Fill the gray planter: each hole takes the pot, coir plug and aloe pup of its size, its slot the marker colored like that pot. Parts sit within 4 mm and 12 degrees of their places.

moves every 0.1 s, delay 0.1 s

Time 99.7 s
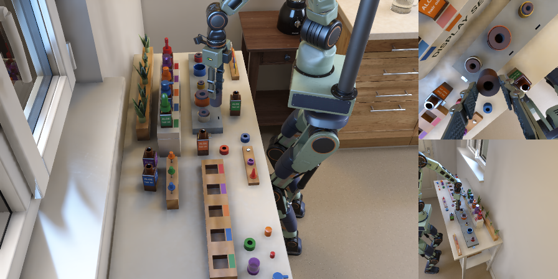C544 R511726551500600498546501589044e577599556

R487496554501507500500e490502509
R487496555501507500500e488503509
R487497554500506500500
R487498554501507501500
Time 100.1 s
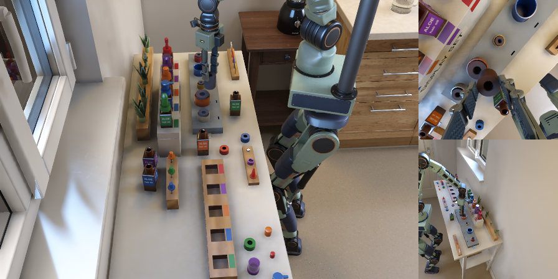C544 R505724574500600498555501584044e573600560

R487498554501507501500
R487498554501507500500
R487501555501507500500
R488506553500508500500
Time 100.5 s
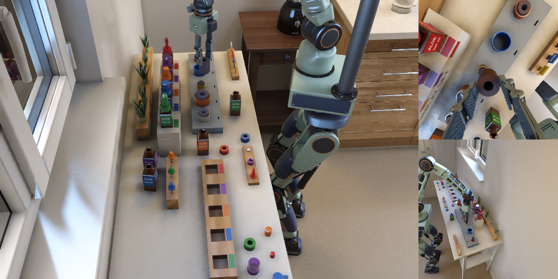C544 R500723595500600499562501578044e564602565

R489511549500508501500
R492516535501506501500e475515508
R496517518501504500500e482512502
R498511506501503500500
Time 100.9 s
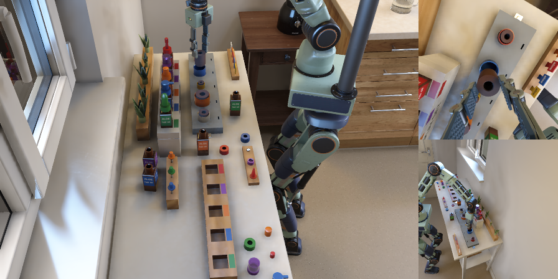C544 R495729616500600498571501571044e552609571

hold
hold
hold
R500500500
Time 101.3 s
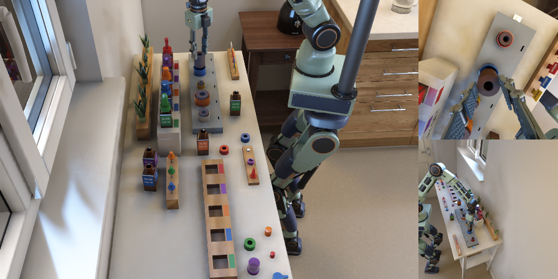C544 R495731617500600499572501569044e549610571

hold
R500503500
R499510501
R499515501
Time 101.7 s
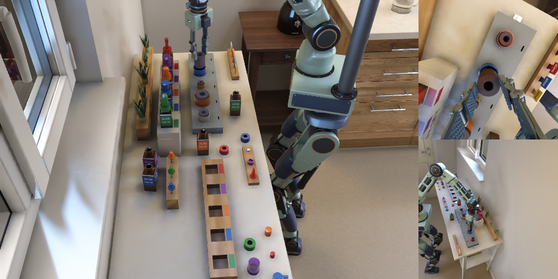C544 R495732617500600499572501569044e549611571

R500516501500500501500
R501516500
R500517500
R499516500
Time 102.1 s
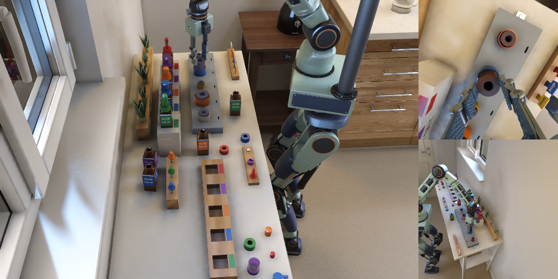C544 R495739617499600499572502569044e546613572

R500515500
R501510500
R501505500
hold
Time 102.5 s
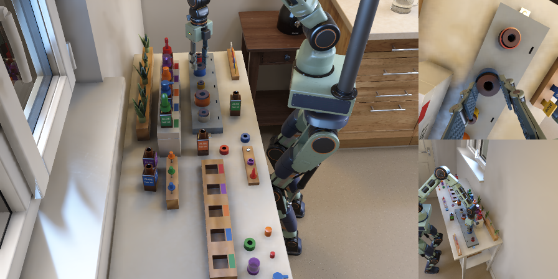C544 R495744617499600499572502569044e543616573

hold
R500500500500500500510
hold
hold
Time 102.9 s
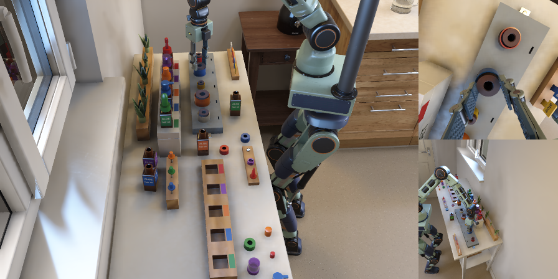C544 R495745617499600499572502569046e543616573

hold
R500494500
R500483500
R503478502500503500500
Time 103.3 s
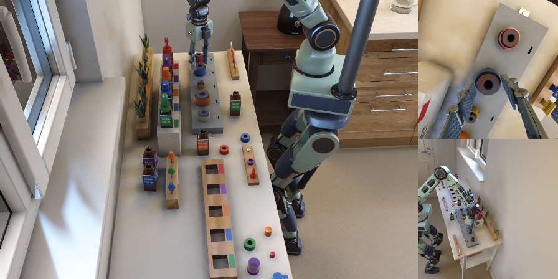C544 R495743617499600499572502569054e543615573

R508481506500507500500
R517488512500512500466
R527492519500516500500
R536495524500518499500
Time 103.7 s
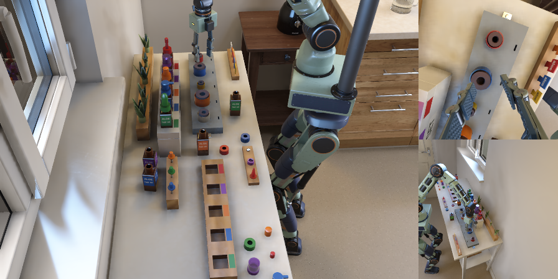C544 R500736621498600499581502559048e548611573

R540499527500519499500
R541502528500519500500
R542504528500519500500e504497511
R538506525500518499500
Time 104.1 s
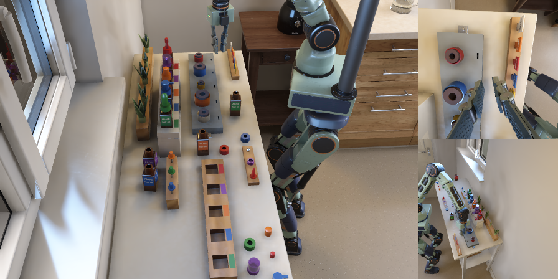C544 R515735631499600499593502537020e553608577

R533509522500518499500
R524512517501515499500
R515514511501510499500
R506511504500505499500
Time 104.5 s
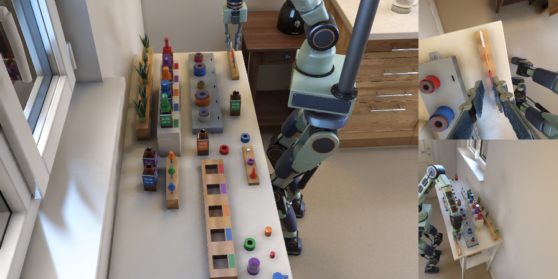C544 R530740641499600499599501510020e552608583

R502505501500502500500
hold
hold
hold
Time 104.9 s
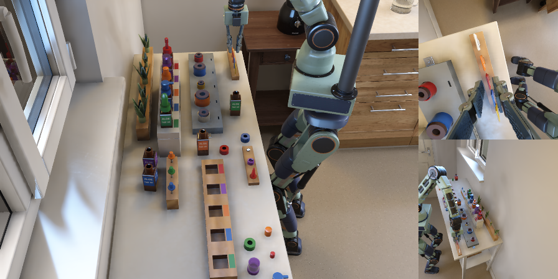C544 R531742642499600499600501507020e551610584

R500507499
R500514498
R500516498
R500514499
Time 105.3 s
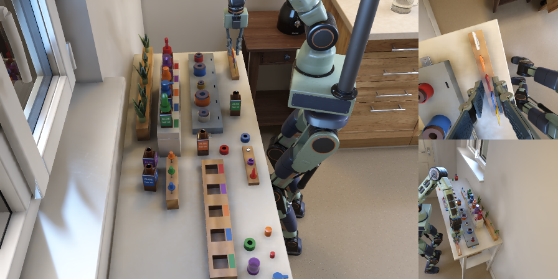C544 R531746642499600499600501507020e549611585

R500508500
hold
hold
R500500500500500500480
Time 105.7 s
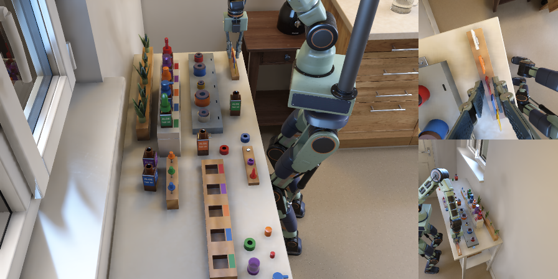C544 R531749641499600499600501507020e547613587

hold
hold
hold
hold
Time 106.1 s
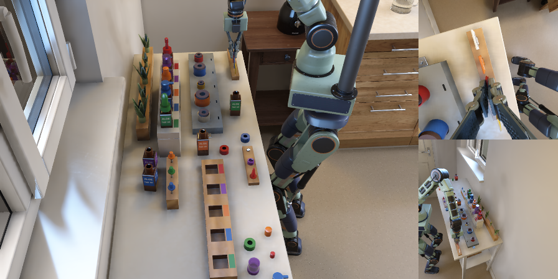C544 R531749641499600499600501507002e547613587

hold
hold
hold
R500490500
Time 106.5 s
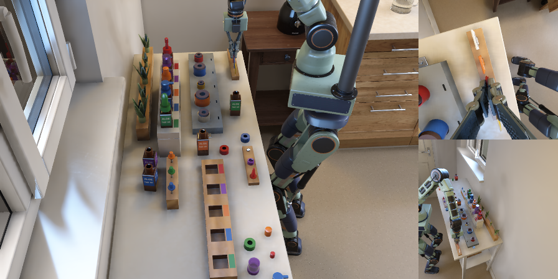C544 R531749641499600499600501507001e547613587

R499481500
R495479500
R488481501
R475486501
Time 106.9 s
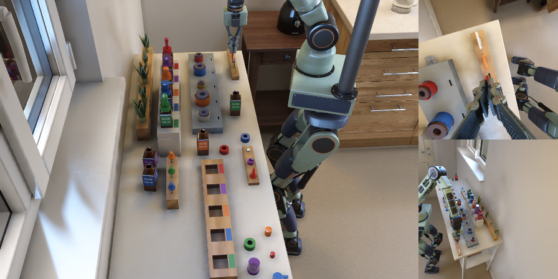C544 R529741641499600499600501507001e551610584

R463491501
R457497502
R457500502e479517496
R469505501
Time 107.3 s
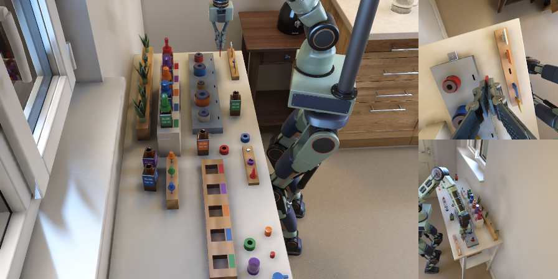C544 R516738642500600499600500507001e546613581

R482508501
R493506501
hold
hold
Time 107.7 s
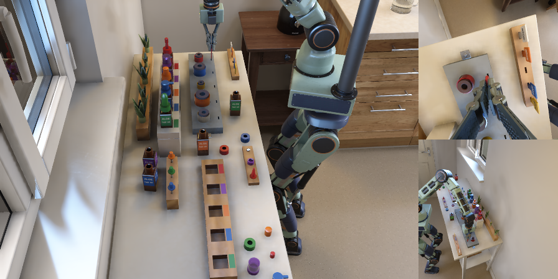C544 R507740642499600499600501507001e540618581

hold
hold
R500502500
R500504500
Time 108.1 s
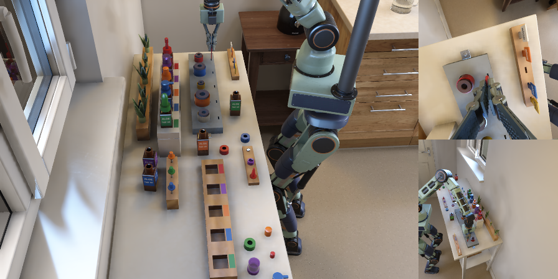C544 R507740642499600499600501507001e541618581

R500506500
R500506500
R500506500
R500506500
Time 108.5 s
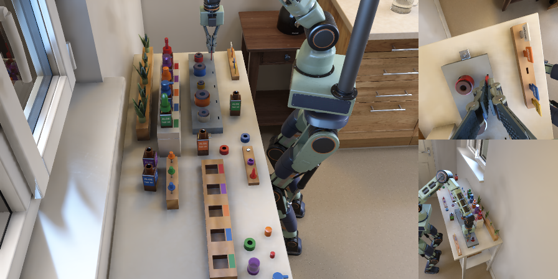C544 R507743642499600499600501507001e540619582

R500506500
R500506500
R500505500
R500505500
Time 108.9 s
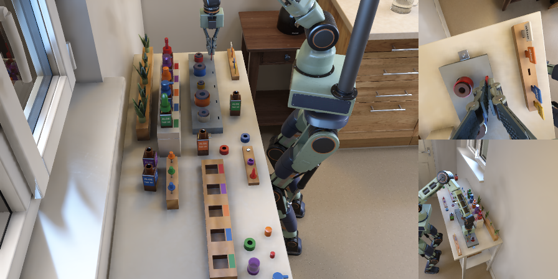C544 R507745642499600499600501507001e538620583

R500505500
R500504501500501500510
R500502501500501500507
R500501500
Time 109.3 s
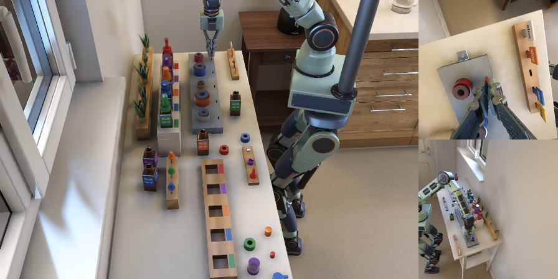C544 R507747642499600499600501506006e538621583

hold
hold
hold
hold
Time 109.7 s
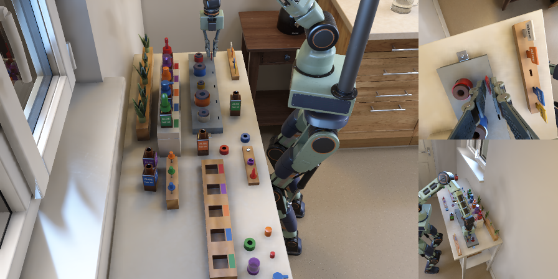C544 R507747642499600499600501506013e537621583

R500489500
R501479501
R507477506
R515482513500500500507
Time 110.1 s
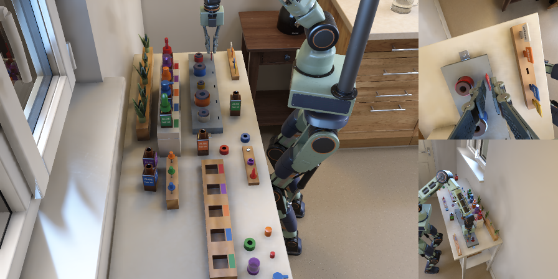C544 R507742643499600499600501507013e540619582

R525488525
R535494533
R538500535e505500523
R537505534
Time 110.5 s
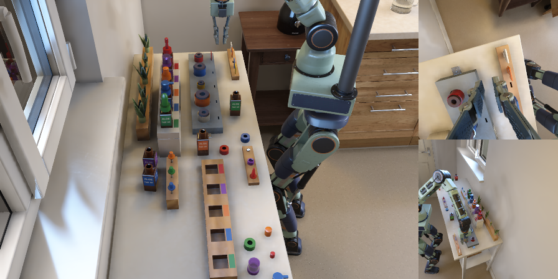C544 R519737654499600499600501507020e544615587

R527510524
R516512514
R506509506
hold
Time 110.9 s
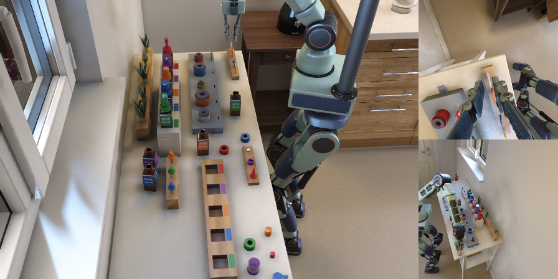C544 R529741663499600499600501506020e545617596

R500500500
hold
hold
hold
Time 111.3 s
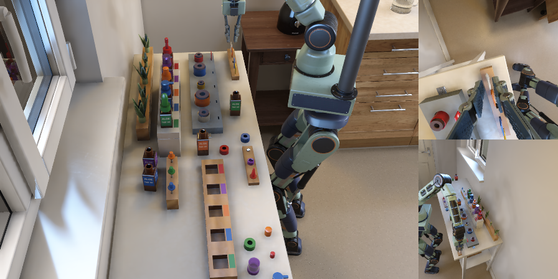C544 R529742664499600499600501506020e545618597

R499507499
R499514498
R500516498
R500513499
